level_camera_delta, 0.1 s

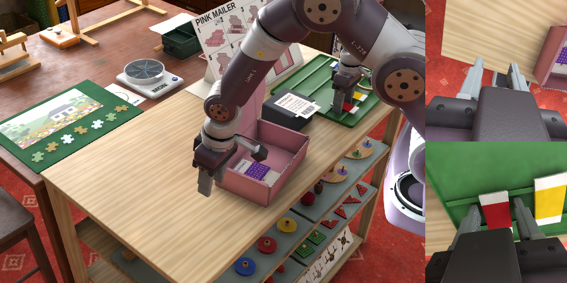R 401 870 1260, 0 100 1, 64 -1 77, 55. L -6 724 757, -11 99 7, 55 0 84, 40. Base. Camera 1689, 0 63 78, 100 0 0

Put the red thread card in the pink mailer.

R500500500500500500480 L500500500 B500500500
